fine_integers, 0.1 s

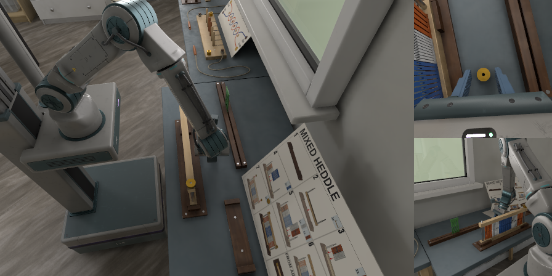R 508 -168 33, 7 45 -89, 98 -17 -1, 44. Camera 409 -678 790, 10 60 -79, 98 -18 -1
50795,-16785,3288,-21335,-17855,-5068,4412

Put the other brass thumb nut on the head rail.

50915,-16143,1738,-21351,-17861,-5085,4412
